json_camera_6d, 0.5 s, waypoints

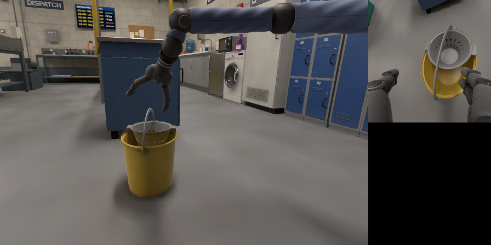R -162 -102 963, -44 70 56, 90 33 30, 148, tips 0 -86 177, 15 85 178, -15 85 179. Camera 606, 1 -97 -26
{"arm": {"position": [-0.162, -0.102, 0.963], "rotation": [-0.030, -0.634, 0.773, 0.895, 0.327, 0.303], "gripper": 0.148, "thumb": [0.000, -0.086, 0.177], "index": [0.015, 0.085, 0.178], "middle": [-0.015, 0.085, 0.179]}}

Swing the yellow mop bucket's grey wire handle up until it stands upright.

{"arm": {"position": [-0.124, -0.171, 0.918], "rotation": [-0.025, -0.639, 0.769, 0.899, 0.322, 0.297], "gripper": 0.152, "thumb": [0.000, -0.092, 0.177], "index": [0.015, 0.090, 0.178], "middle": [-0.015, 0.090, 0.178]}}
